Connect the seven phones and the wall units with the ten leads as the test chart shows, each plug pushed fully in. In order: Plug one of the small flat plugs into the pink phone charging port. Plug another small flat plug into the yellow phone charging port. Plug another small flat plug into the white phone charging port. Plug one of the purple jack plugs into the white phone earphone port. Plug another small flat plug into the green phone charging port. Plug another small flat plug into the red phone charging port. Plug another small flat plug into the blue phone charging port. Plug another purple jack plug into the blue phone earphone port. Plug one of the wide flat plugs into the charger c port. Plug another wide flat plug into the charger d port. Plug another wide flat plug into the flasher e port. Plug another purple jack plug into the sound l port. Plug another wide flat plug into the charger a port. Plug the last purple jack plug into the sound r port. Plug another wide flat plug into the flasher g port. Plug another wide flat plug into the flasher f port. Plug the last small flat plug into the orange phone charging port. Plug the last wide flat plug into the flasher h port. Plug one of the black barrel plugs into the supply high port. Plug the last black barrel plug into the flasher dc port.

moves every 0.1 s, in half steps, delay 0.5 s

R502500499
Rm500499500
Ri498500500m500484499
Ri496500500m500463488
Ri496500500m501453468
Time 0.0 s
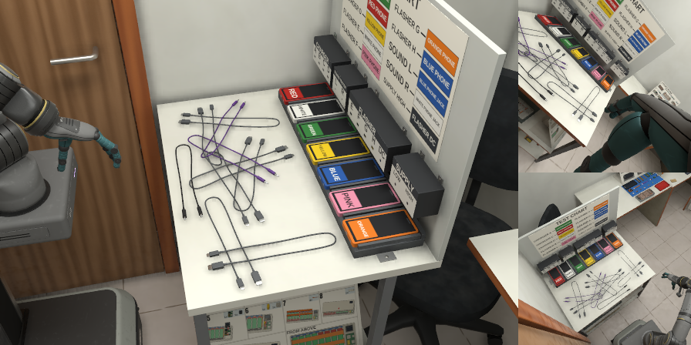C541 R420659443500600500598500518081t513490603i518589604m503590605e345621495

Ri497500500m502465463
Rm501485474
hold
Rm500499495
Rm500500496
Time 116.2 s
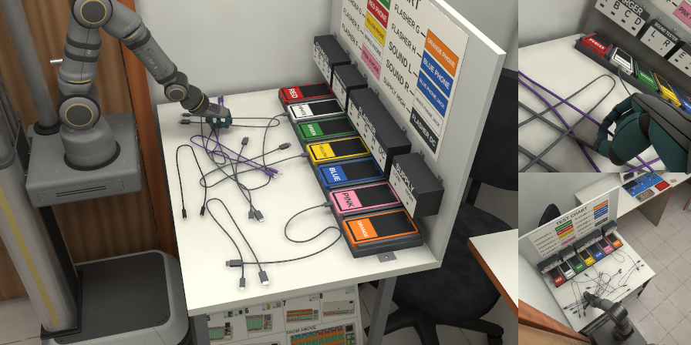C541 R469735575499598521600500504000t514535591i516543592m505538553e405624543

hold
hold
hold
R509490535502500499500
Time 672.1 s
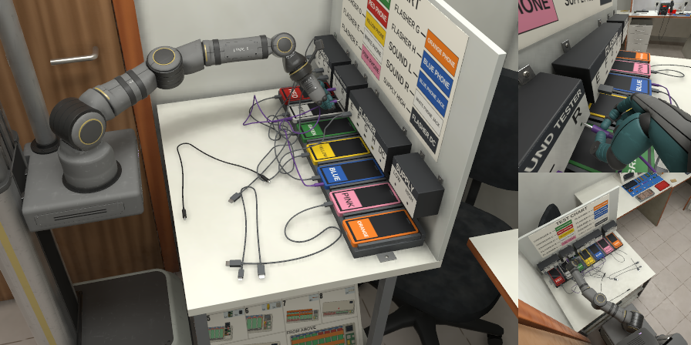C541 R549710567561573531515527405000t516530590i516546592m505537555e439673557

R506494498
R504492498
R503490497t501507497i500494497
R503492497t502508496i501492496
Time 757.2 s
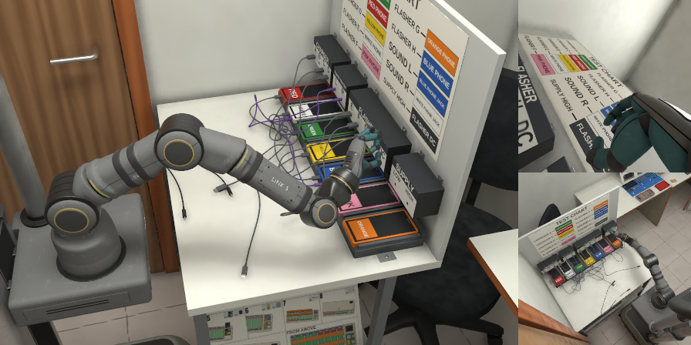C541 R566682482586517549496408538012t515522591i514557592m505537562e463654452

R489506413579528497500
R485506410577530497500
R479504411577530497500
R473504412575532498500
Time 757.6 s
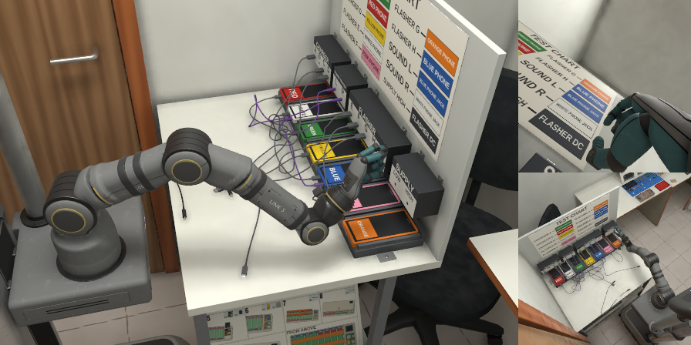C541 R566681468592492539497401485012t515522591i514557592m505537562e466661446

R467504414575536496500
R462504421574538499500
R458504427574540499500
R450504434572540500500
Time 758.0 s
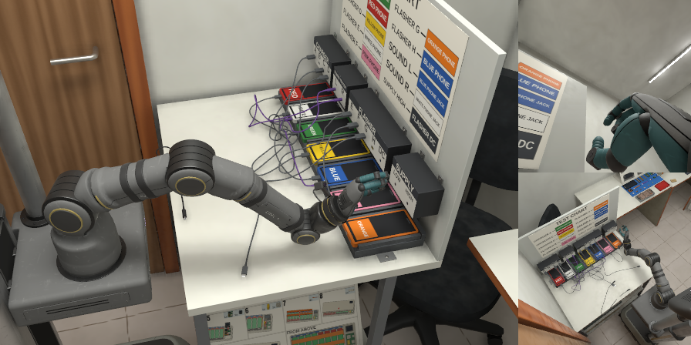C541 R564682454596478519491415447012t515522591i514557592m505537562e467663443

R445504443570544500500
R439504454569544503500e481468486
R433504466570546505500e477458503
R425506478569548508500e472448516
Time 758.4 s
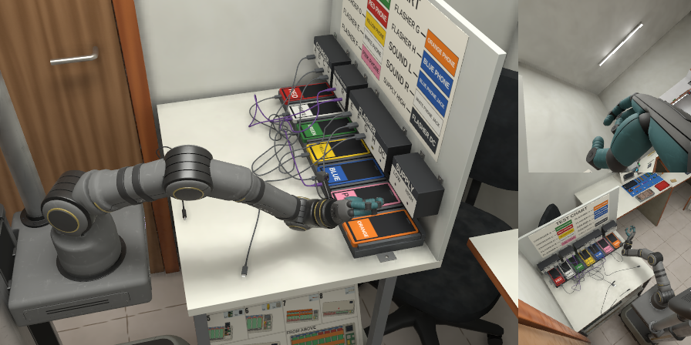C541 R559683438596475488475447419012t515522591i514557592m505537562e466662438

R422506490566550511500e472446525
R417506505565552514500e471450530
R413508516563552514500e470454530
R409512531564554518500e470458532
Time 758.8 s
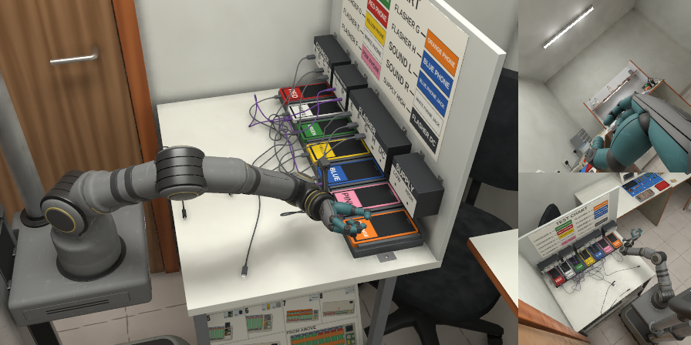C541 R547685426587490452451488414012t515522591i514557592m505537562e462655434

R405514543563554521500e472464532
R404516556560554524500e477470532
R403522568559552527500e482480523
R402530577558552529500
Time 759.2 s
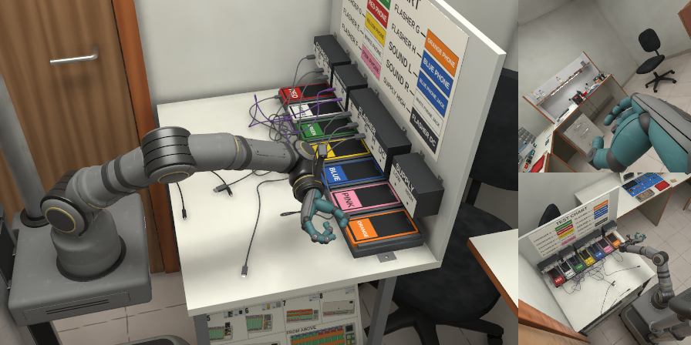C541 R535687423572514432430512429012t515522591i514557592m505537562e458648438

R403540583556552535500
R406564586555548537500
R414590583551544537500
R438628559535530526500e535542476
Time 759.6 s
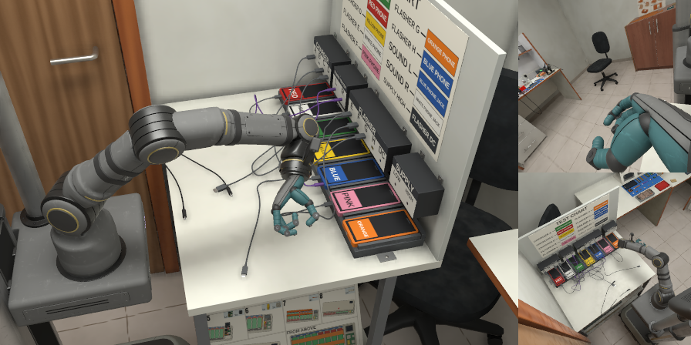C541 R517691430545548425411524462012t515522591i514557592m505537562e454642443

R465652530520518515500
R485648511
R494618501
R498572501
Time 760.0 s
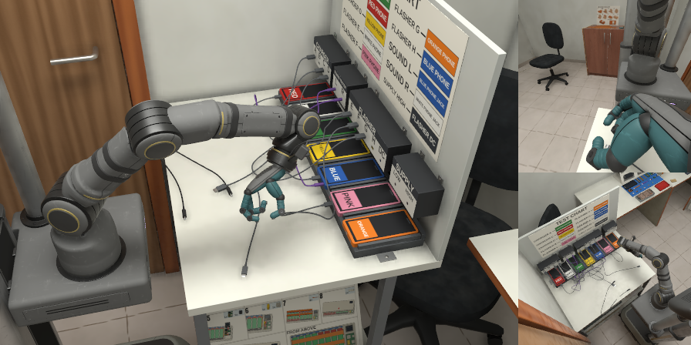C541 R499700445512577438401513497012t515522591i514557592m505537562e453641443

hold
hold
hold
hold
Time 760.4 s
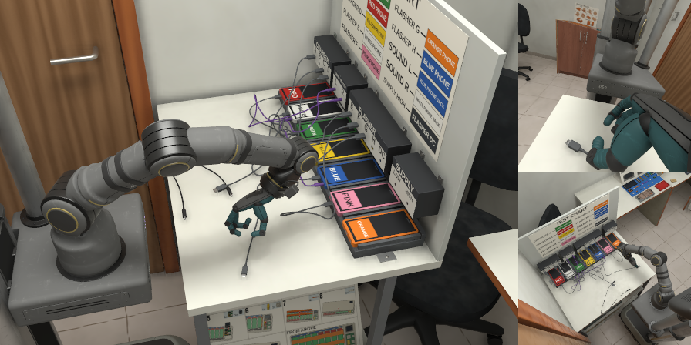C541 R491724453494586450401500512012t515522591i514557592m505537562e460650440

hold
hold
R501498497
hold
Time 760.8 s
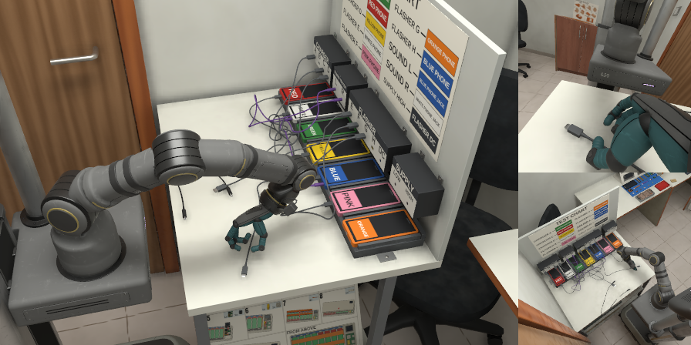C541 R490733453494587451401500512012t515522591i514557592m505537562e462654440

hold
hold
hold
hold
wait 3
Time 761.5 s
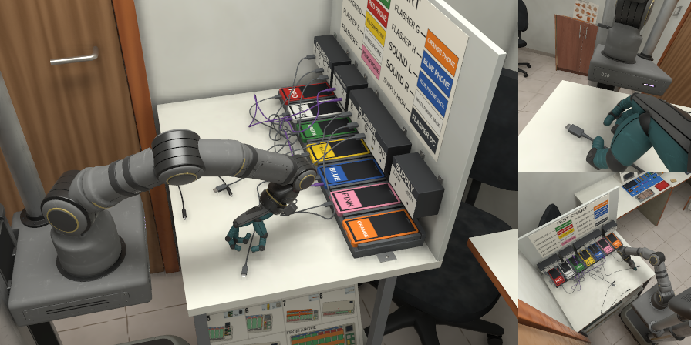C541 R490733453494587451401500512012t515522591i514557592m505537562e462654440

hold
hold
hold
hold
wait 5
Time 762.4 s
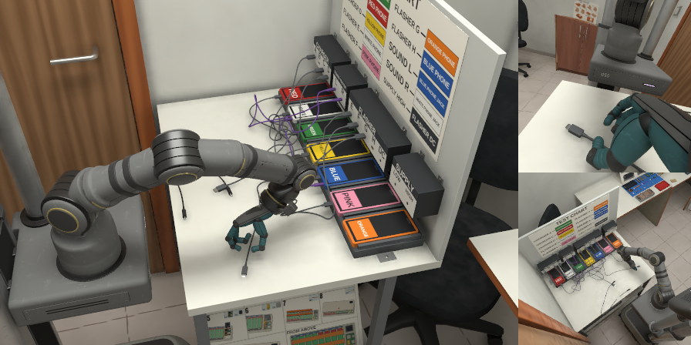C541 R490733453494587451401500512012t515522591i514557592m505537562e462654440

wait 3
R499502483
R497506467
R495514454
R495522454
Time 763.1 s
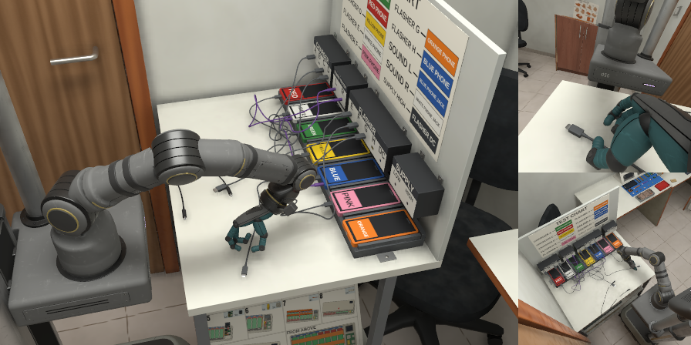C541 R490733453494587451401500512012t515522591i514557592m505537562e462654440

R498526464
R499526477
R500524489
R498518496
R500512500
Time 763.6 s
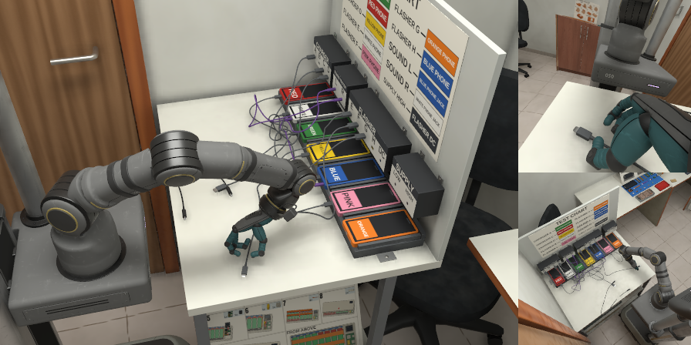C541 R490734448494587451401500512012t515522591i514557592m505537562e462653438

hold
Rt499500500
hold
hold
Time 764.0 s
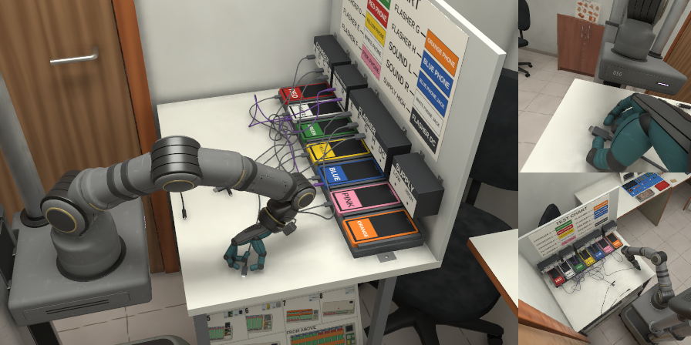C541 R490739443494587451401500512012t515522591i514557592m505537562e462655436

Ri499501501
Rt499503500i500497500
Rt499505500i500496500
hold
Ri500496501
Ri500496501
Ri500496501
Rt499502500i500495500
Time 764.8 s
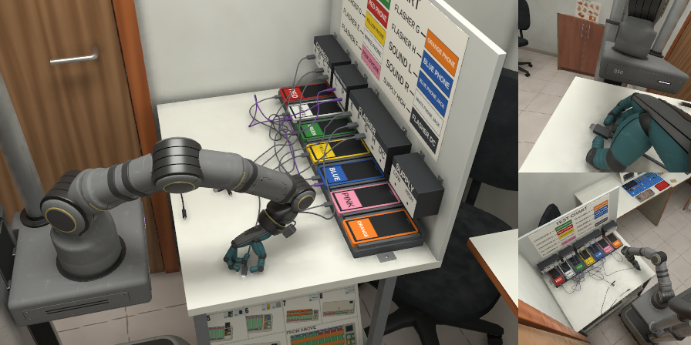C541 R489739443494587451401500512011t515522590i514556591m505537562e463655436

Rt500503500i501495500
Rt500502499i501497499
Rt501508496i502492495m500500497
Rt501514492i502487491
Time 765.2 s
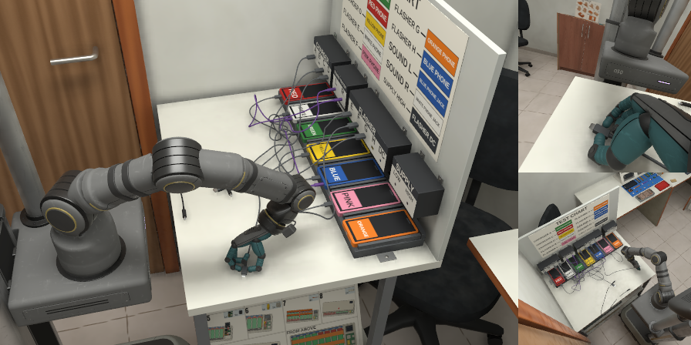C541 R489739444494587451401500512004t515527590i515551591m505537562e462655436

Rt501515492i502487491
R499502498t501516492i502485491m500500497
hold
Ri502485490m500500497
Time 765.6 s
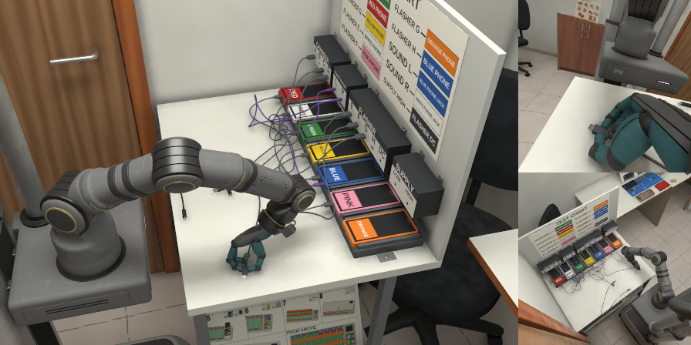C541 R490739444494587451401500512002t515528590i516548591m505537562e463655436

R500496500t502516491m500500497
R500490500
R500478500
R500470500t501512494i502488493m500500498
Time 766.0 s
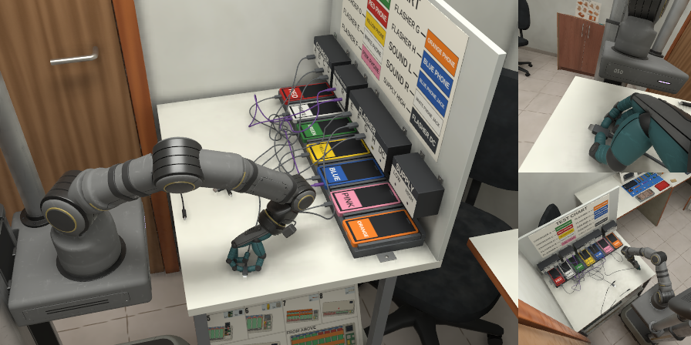C541 R490739443494587451401500512002t515528590i516548591m505537558e463655436

R500460500t501507497i501493496m500500498
R499458498
R501470497m500501499
hold
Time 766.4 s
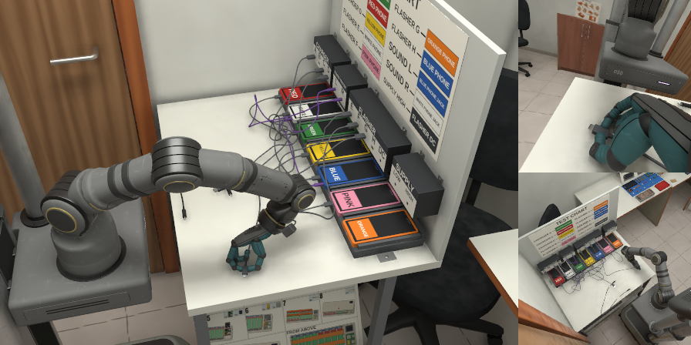C541 R489738443494587451401500512002t515528590i516548592m505537555e462655436

R500496500498500501500
hold
hold
hold
